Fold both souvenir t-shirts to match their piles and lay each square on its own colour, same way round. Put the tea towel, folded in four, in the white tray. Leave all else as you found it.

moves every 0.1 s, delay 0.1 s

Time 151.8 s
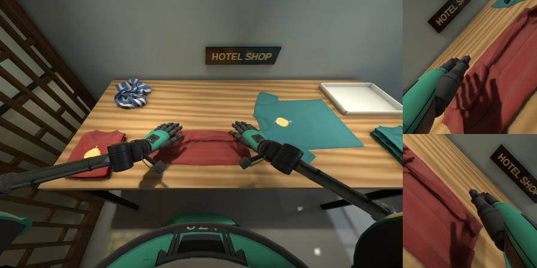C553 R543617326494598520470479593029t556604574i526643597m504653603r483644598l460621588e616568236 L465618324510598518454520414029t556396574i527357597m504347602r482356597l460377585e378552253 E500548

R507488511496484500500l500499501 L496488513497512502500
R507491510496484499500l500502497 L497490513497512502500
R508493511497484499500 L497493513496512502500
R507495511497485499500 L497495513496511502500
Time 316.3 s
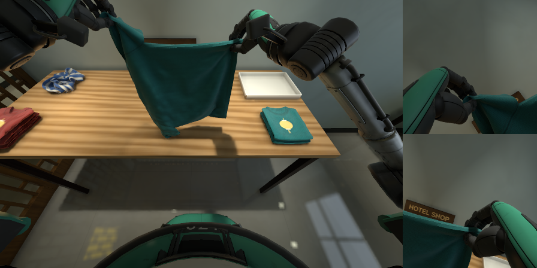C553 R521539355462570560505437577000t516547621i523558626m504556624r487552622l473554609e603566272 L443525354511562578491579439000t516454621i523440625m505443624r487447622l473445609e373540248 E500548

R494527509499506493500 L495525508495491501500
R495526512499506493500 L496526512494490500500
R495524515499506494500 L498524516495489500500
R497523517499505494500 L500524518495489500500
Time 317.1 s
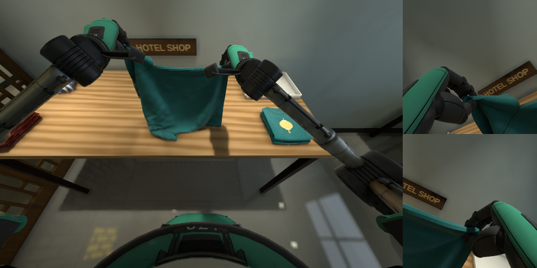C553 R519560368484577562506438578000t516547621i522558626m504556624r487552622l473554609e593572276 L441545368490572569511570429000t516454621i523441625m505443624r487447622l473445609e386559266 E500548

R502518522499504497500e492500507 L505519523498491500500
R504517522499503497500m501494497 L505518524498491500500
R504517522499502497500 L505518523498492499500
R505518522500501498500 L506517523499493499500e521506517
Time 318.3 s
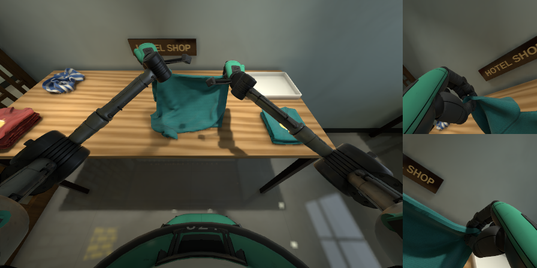C553 R528584396494579561504439579000t514547621i520558626m504556624r487552622l473554609e584573282 L450570396470577556535564431000t516454621i523441625m505443624r487447622l473445609e418568288 E500548

R510518520500500498500 L512518520
R511518520e493497506 L511519520500499499500
R511518519501500498500e493497507 L511518519
R511519519 L512518519
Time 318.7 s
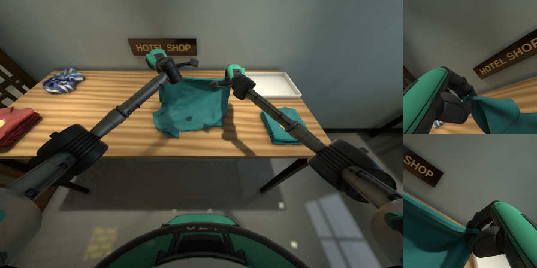C553 R533592405496579561502439579000t514547621i520558626m504556624r487552622l473554609e581572284 L455577405469577556537564432000t516454621i523441625m504443624r487447622l473445609e428567292 E500548

R511520519500500498500 L513519519
R512518519 L513519519
R512518517500501498500 L512518517
R510515514 L510515514
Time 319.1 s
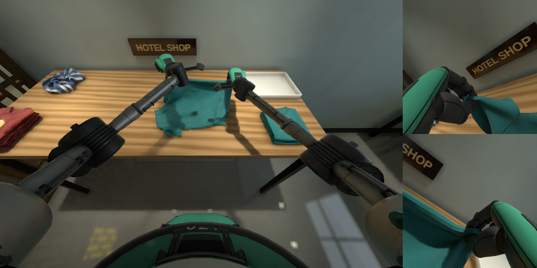C553 R538601413499579561501439579000t514547621i520558626m504556624r487552622l473554609e575571288 L460586413469577556537564432000t516454621i523441625m504443624r487447622l473445609e439564295 E500548

R506510510501500499500 L508510510
R503505505 L504505505
hold
hold
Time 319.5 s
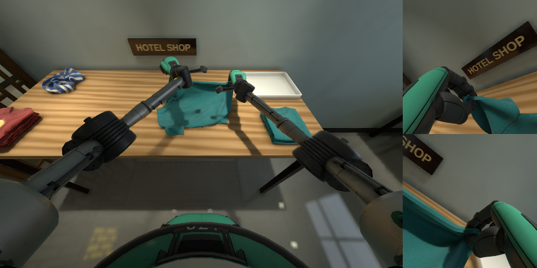C553 R540603416499579562500438579000t514547621i520558626m504556624r487552622l473554609e572571289 L462588416469577556537564432000t516454621i523441625m504443624r487447622l473445609e444562297 E500548

hold
hold
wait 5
B505500500
B513500500
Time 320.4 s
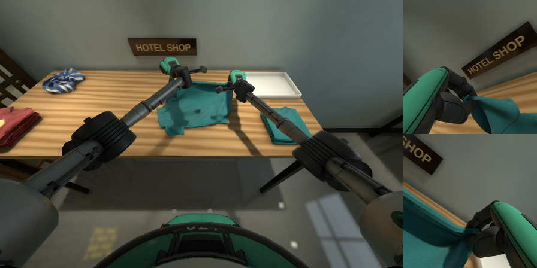C553 R539603416499579562500438579000t514547621i520558626m504556624r487552622l473554609e572571290 L462588416470577556536564432000t516454621i523441625m504443624r487447622l473445609e444562297 E500548

B521500500
B526500500
B527500500
B524500500
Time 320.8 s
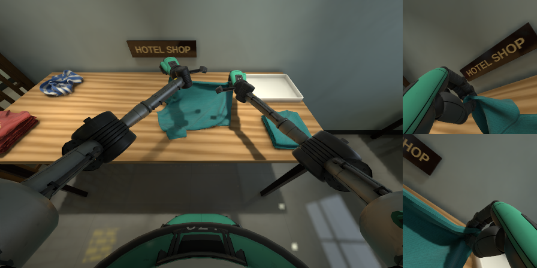C553 R540603416499579562500438579000t514547621i520558626m504556624r487552622l473554609e572571290 L462589416470577556536564432000t516454621i523441625m504443624r487447622l473445609e444562298 E500548

B518500500
B510500500
hold
hold
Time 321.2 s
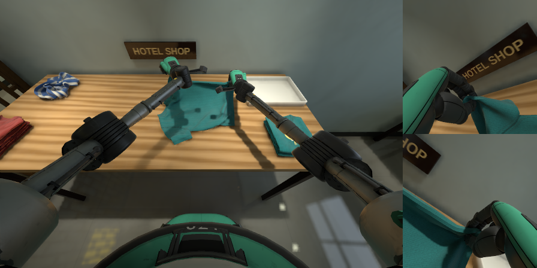C553 R540604416499579561500439579000t514547621i520558626m504556624r487552622l473554609e572571288 L462589415470577556537564432000t516454621i523441625m504443624r487447622l473445609e444562296 E500548

hold
hold
hold
hold
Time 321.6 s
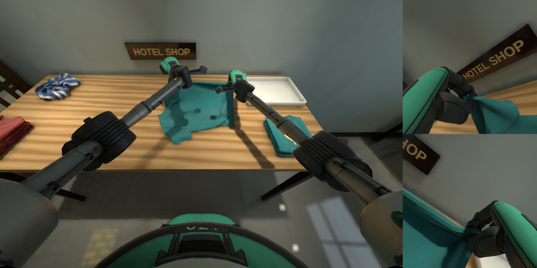C553 R539603416499579562500438579000t514547621i520558626m504556624r487552622l473554609e572571289 L462588416470577556536564432000t516454621i523441625m504443624r487447622l473445609e444562297 E500548

hold
hold
R501502503501500500500 L501502502501502500500
R503506507502500500500 L502506506501503501500
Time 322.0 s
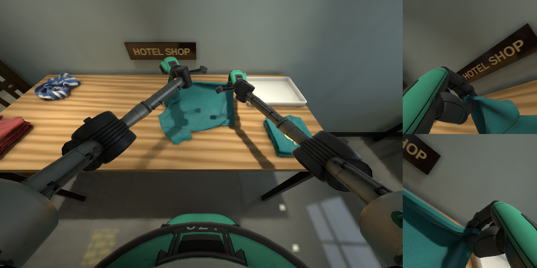C553 R540603416499579562500438579000t514547621i520558626m504556624r487552622l473554609e571571289 L462588416470577556536564432000t516454621i523441625m504443624r487447622l473445609e444562297 E500548

R505509511503500500500 L503511510501505501500
R507511512504500500500 L505513511502507501500
R506511511504500500500 L505513509502506500500
R505509509503501499500 L504511506502505500500
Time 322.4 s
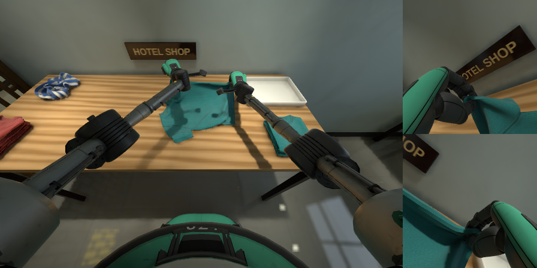C553 R542608421499576565500435576000t514547621i520558626m504556624r487552622l473554609e563570291 L464593420473575560530566431000t516454621i523441625m504443624r487447622l473445609e448561297 E500548

R504508507502501499500 L504509504501504500500
R504508503500500500500 L504508498
R505506498498500500500 L506504491498499499500
R507499495498500499500 L506502484497497498500
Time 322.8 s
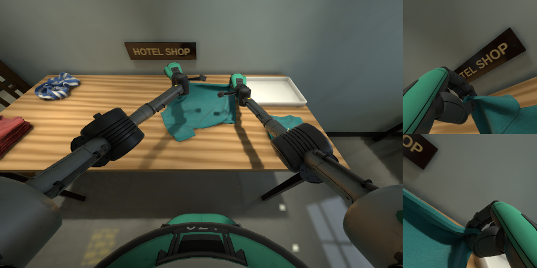C553 R544611423499575566500434575000t515547621i520559626m504556624r487552622l473554609e559568293 L466597420476575562527566430000t516454621i523441625m504443624r487447622l473445609e449562297 E500548

R504498492496500499500 L504499481496496498500
R501500490495500500500e518506493 L502500479495496499500
R500502490495500500500 L501501479496496499500
R500503491496500500500i500481492 L500504480496496498500
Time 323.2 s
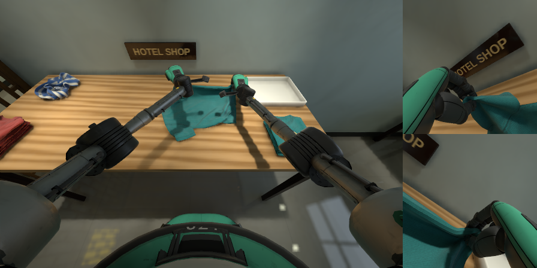C553 R545611420500579562500438579000t515547621i520559626m504556624r487552622l473554609e566571290 L467598412475579556532561428000t516454621i523441625m504443624r487447622l473445609e443568294 E500548

R500504491497499500500 L500508481496497498500
R501504492497499500500 L500510482497497499500
R501504492497500500500 L500511482497497499500
R500505493497500500500 L501512483497497498500
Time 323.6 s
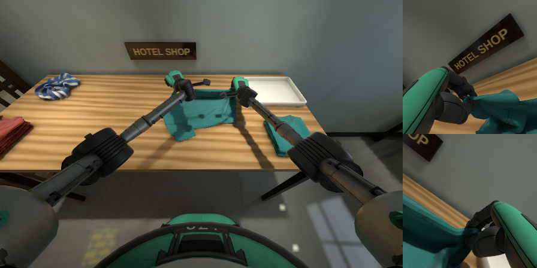C553 R545613416500582558499442582000t515547621i520558626m504556624r487552622l473554609e570572288 L467601404474582551537557427000t516454621i523441625m504443624r487447622l473445609e440572290 E500548

R500506492 L500513483497498498500
R500505493498500500500 L499513484498498499500e493507494
R500505493 L499514485498498499500
R500504494499500500500 L501515486498499499500
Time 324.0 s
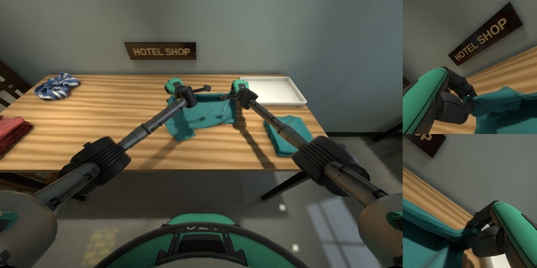C553 R545616413500583555499445583000t515547621i520558626m504556624r487552622l473554609e572573287 L468607397474584547541554426000t516454621i523441625m504443624r487447622l473445609e437576287 E500548

R501506494498500500500 L500517486498499499500
R500506494 L500516487498499499500
R500506494 L500517488498499500500
R500505495499500500500 L500515490499499500500
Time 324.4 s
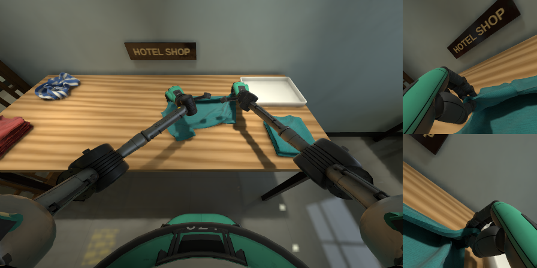C553 R545619410500584554499446584000t515547621i520558626m504556624r487552622l473554609e574575285 L468614391475586545543551425000t516454621i523441625m504443624r487447622l473445609e436580284 E500548

R500504497 L500512492499499500500
L500506496
R500501499
hold
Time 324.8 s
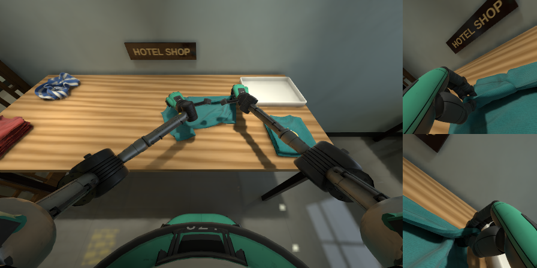C553 R545620409500585553500447585000t515547621i520558626m504556624r487552622l473554609e574575284 L468619388474586543543550425000t516454621i523441625m504443624r487447622l473445609e436581283 E500548

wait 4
L500500499
hold
hold
hold
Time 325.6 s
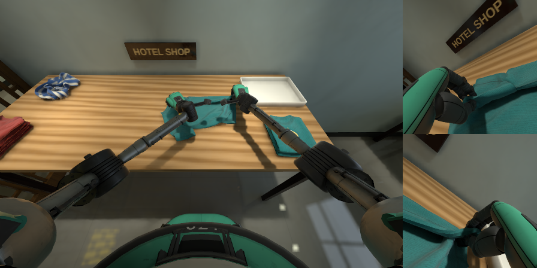C553 R546620409500585553500447585000t515547621i520558626m504556624r487552622l473554609e574575284 L468619388474586543543550425000t516454621i523441625m504443624r487447622l473445609e436581283 E500548

R500500497
R500501493 L500501499500500499500
R501501490 L500502498
R501501488 L500502498
R500502489 L500501498
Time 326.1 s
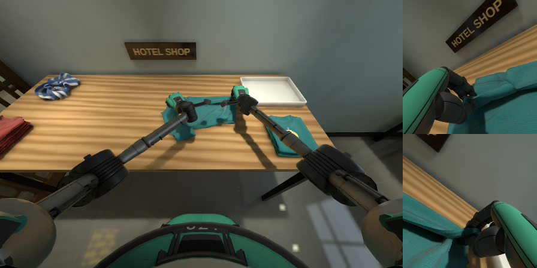C553 R546620406500585553499447585000t515547621i520558626m504556624r487552622l473554609e577578281 L468619388475587543544550425000t516454621i523441625m504443624r487447622l473445609e436581282 E500548

R500501492 L500501499i497517494
R500500495t503514494i500486494m500495498r500501500l500501500 Lt502486494i498513496m500505498r500499500l500499500
Rt501499500i500494498m499500500r500505500l500505500 L500500499t500501500i499505498m500499500r500495500l499495500
Rt500487503i500502499m500505501r500508500l499509500 Lt500512503i500498500m500495501r500492499l500493500
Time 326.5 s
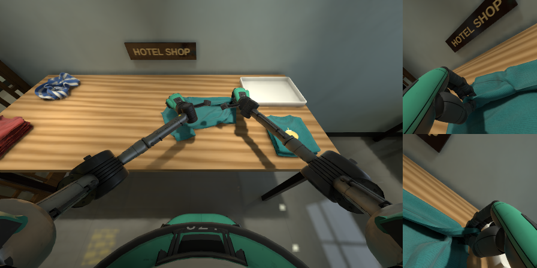C553 R546621403500585553500447585000t515547621i521559626m504556624r487552622l473554609e579579279 L468620387475587543544550425000t515455622i521441626m504444624r487447622l473444609e436582282 E500548

Rt500485503i500503499r500509500l499508500 Lt500513503i499497500m500495501r500492500l500493500
Rt500485503i500504500m500505501l500505500 Lt500513503m500496501
Rt500494501m500502500 Lt500505501m500499500r500498500
Rt500499500l501501500 Lt500501500
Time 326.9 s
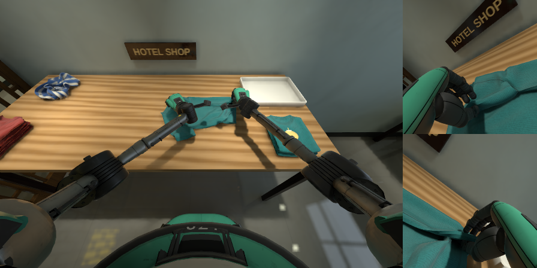C553 R546621403500585553499447585015t515531624i521561625m504562625r487562621l472563609e579579279 L468620387475587543544550425015t515469625i521439625m504438626r487438622l473436609e436582282 E500548

Rt500499500i500502500m500502500r500503500l500503500 Lt500500499i500499500m500499500r500498500l500498500
Rt500498500i500503500m500503500r500503500l500504500 L501499499t500502500i500497500m500497500r500497500l500496500
Lm500497500l500497500
Lt500502500
Rt500498500i500502500m500502500r500502500l500502500 Lt500502500i500498500m500498500r500498500l500499500
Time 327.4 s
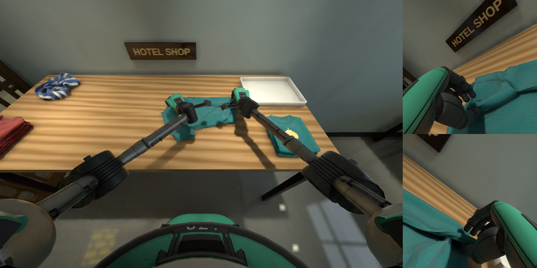C553 R546621403500585553499447585021t515529624i521565625m504565625r487565622l472567609e579579279 L468620387475587543544550425020t515471625i521436626m504436625r487435622l473433609e436582282 E500548

R501499499t500496500i500504500m500504500r500504500l500504500 Lt500504500i500496500m500496500r500496500l500496500
hold
Ri500502500
hold
R500500500
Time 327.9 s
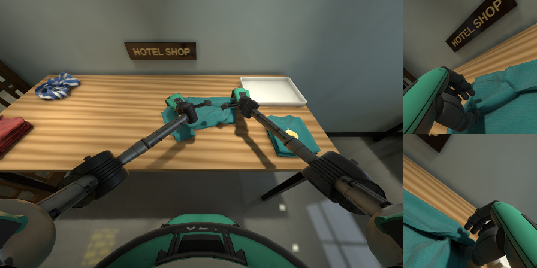C553 R546621403500585553499447585028t515526624i521568625m504569625r487569622l472571609e579579279 L468620387475587543544550425028t515474625i521432626m504432625r487431622l472429609e436582282 E500548

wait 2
R504499498 L503500495
R508499496 L505500489500501500500
R512498492499500501500 L507499483499502500500
R512497489 L509498480498502499500t500501500r500499500
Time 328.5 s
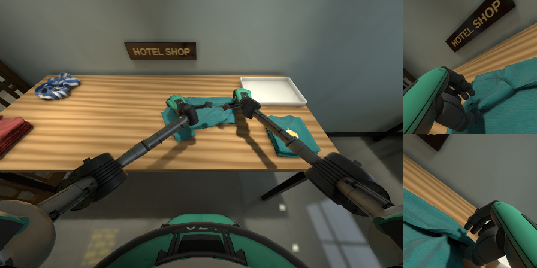C553 R549621401500585553500447585028t515525624i521568625m504569625r487569622l472571609e582579278 L470620383476587543543549424028t515474625i521432626m504432625r487431622l472429609e434583280 E500548

R510496488498500500500 L509497478498502499500e490505493
R506495487496500500500t500497500i500503500m500502500r500503500l500502500 L507496477497501498500t500502500i500499500m500498500r500499500l500499500
R502491485494500500500t500496500i500504500m500504500r500504500l500504500 L504492478495501498500t500504500i500496500m500496500r500497500l500496500
R498486485492500500500t500498500i500502500m500502500r500502500l500502500e518486500 L503488480494502497500t500502500i500498500m500498500r500499500l500498500
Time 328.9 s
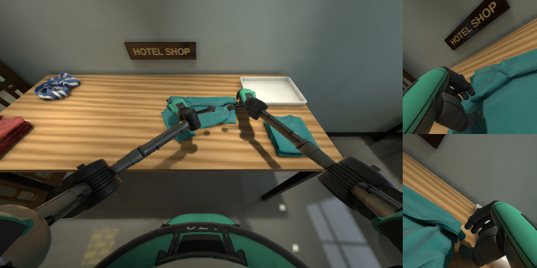C553 R552618395499588548500452588032t515523624i521571625m504570625r487571622l472573609e589577274 L473618373479589540542545421031t515476625i521430626m504430625r487430622l472428609e430585276 E500548

R496484484490500500500t500495500i500505500m500505500r500504500l500505500 L502485481492502496500t500505500i500494500m500495500r500494500l500494500
R494484483488499500500t500497500i500502500m500502500r500502500l500502500 L502485482491502495500t500501500i500498500m500498500r500498500l500498500
R493487482487499500500t500493500i500506500m500506500r500506500l500506500 L502488481490502495500t500507500i500493500m500493500r500493500l500494500
R492490482487500499500 L501491480490501495500m500495500
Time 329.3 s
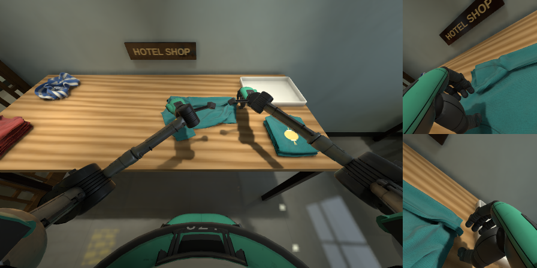C553 R549612388499594534500466594041t515519624i521575625m504575625r487575622l472577609e595571276 L474612365487595529542532415040t515480625i521425626m504425625r487425622l472423609e427586274 E500548

R490494480487500499500 L501495478490501496500i500496500l500496500
R488497480488499500500 L501498477490502496500
R487499480489499500500 L501500478491502496500
R486499481490500500500 L501500479492502496500e493501495
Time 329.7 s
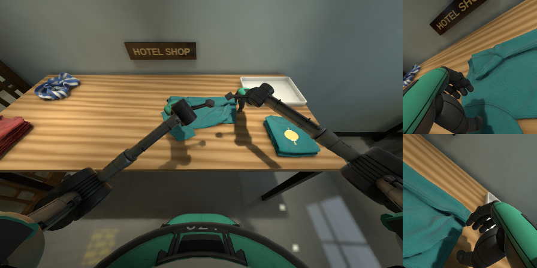C553 R545611378500599517499483599048t515515624i521578625m504578625r487578622l472580609e595569277 L475611355493599516542517411048t515485625i521422626m504421625r487421622l472419609e425588271 E500548

R485500482491500500500 L501501480492502496500
R485501483492500500500 L500501481492502497500
R487500486494500500500 L500502484493502498500
R491500490496500500500 L500502488495501498500
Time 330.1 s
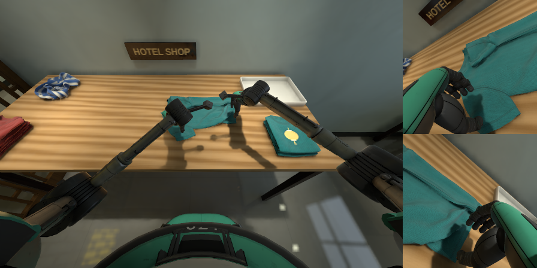C553 R539612371500600506500494600048t515515624i521578625m504578625r487578622l472580609e594570278 L475612346498600505540506408048t515485625i521422626m504421625r487421622l472419609e422588269 E500548

R495500495 L500500494
R499500498499500500500
hold
hold
R500500500
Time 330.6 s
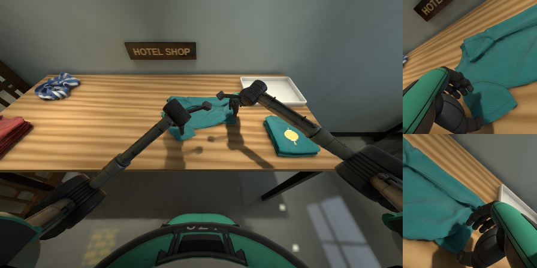C553 R538612370500600504500496600048t515515624i521578625m504578625r487578622l472580609e594570278 L475612345499600503540503408048t515485625i521422626m504421625r487421622l472419609e422589268 E500548

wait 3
R500500500
hold
hold
R500503500500501500500t500501500i500499500m500499500r500499500l500499500 L500503500t500499500i500501500m500501500r500501500l500501500
R501506500500502500500 L500506499500501500500
R502510500500503500500 L500510499
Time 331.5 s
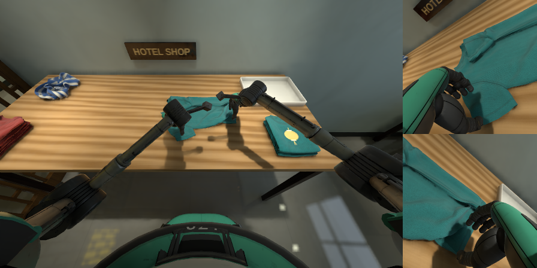C553 R538613370500600504501496600047t515516624i521577625m504577625r487578622l472580609e593570278 L476613345499600503539503408047t515484625i521422626m504422625r487422622l472420609e422589268 E500548

R502512500500504500500 L500513499500501500500
R503513500500505500500 L500514499500501500500
R503513500500505500500 L500514498500501500500
R502514500500505500500e497502500 L501514499500502500500
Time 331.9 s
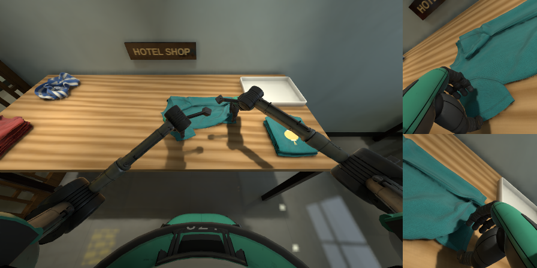C553 R539619370500600504508496600046t515516624i521577625m504577625r487578622l472580609e592572277 L476619344499600503538503407047t515484625i521422626m504422625r487422622l472420609e421590266 E500548

R503513500500504499500 L500514499
R503510501500504499500 L500511499
R501508500 L500508499
R501504500500501500500
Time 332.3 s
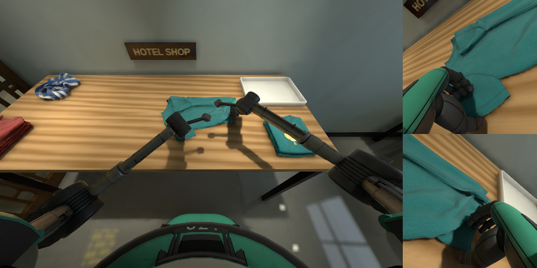C553 R540624370501600503513496599046t515516624i521577625m504577625r487578622l472580609e591573277 L476624344499600503536503407047t515484625i521422626m504422625r487422622l472420609e421591264 E500548

L500501500500501500500
hold
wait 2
R500501500 L500501499
R500502500 L500502499
